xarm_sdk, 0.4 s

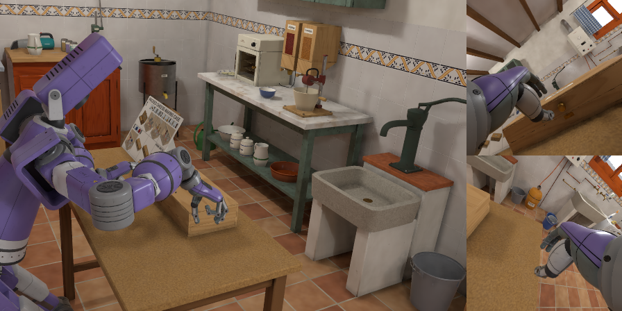R 459 -339 187, 0 0 -100, 96 -28 0, 44, tips 15 17 124, 24 76 126, 7 76 125, -10 40 66. L 417 134 115, 78 2 -62, -62 -2 -78, 43, tips 15 -18 125, 21 -76 125, 4 -76 126, -12 -77 121. Base. Camera -151 -1452 877, 49 80 -35, 86 -50 8
right.set_servo_cartesian([459.4, -338.6, 187.5, 179.9, -0.1, 73.9])
right.set_gripper_position(389)
right.move_thumb(14.8, 17.3, 124.5)
right.move_index(23.7, 76.1, 125.7)
right.move_middle(6.8, 76.2, 125.3)
right.move_ring(-9.9, 40.3, 66.2)
left.set_servo_cartesian([417.1, 133.9, 115.0, -128.4, -0.2, -88.4])
left.set_gripper_position(381)
left.move_thumb(15.2, -17.6, 124.5)
left.move_index(20.6, -75.8, 125.4)
left.move_middle(3.6, -75.5, 125.6)
left.move_ring(-12.3, -76.8, 121.3)
base.move(0.0, 0.0, 0.0)

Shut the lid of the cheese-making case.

right.set_servo_cartesian([459.2, -338.5, 187.3, 180.0, -0.1, 73.9])
right.set_gripper_position(390)
right.move_thumb(15.2, 17.0, 124.5)
right.move_index(23.4, 76.5, 125.8)
right.move_middle(6.8, 76.1, 125.3)
right.move_ring(-9.9, 40.3, 66.3)
left.set_servo_cartesian([416.8, 134.0, 114.9, -128.5, -0.2, -88.4])
left.set_gripper_position(386)
left.move_thumb(15.0, -17.7, 124.5)
left.move_index(20.6, -75.9, 125.4)
left.move_middle(3.7, -75.7, 125.7)
left.move_ring(-12.2, -76.8, 121.3)
base.move(-57.3, 0.0, 0.0)
